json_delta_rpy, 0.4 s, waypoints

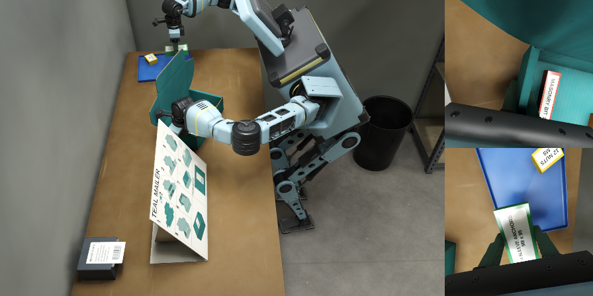R 560 -322 131, 4 0 -100, -2 -100 0, 54. L 604 167 24, 25 -16 -95, -52 -86 1, 9. Base. Camera 524 1439 1323, -6 -68 -74, -99 13 -4

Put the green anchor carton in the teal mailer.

{"right": {"position": {"x": -0.4, "y": 0.1, "z": 1.2}, "grip": 0.46}, "left": {"position": {"x": 17.3, "y": -37.8, "z": 1.5}, "rotation": {"roll": -0.4, "pitch": 0.5, "yaw": 17.3}, "grip": 0.04}}
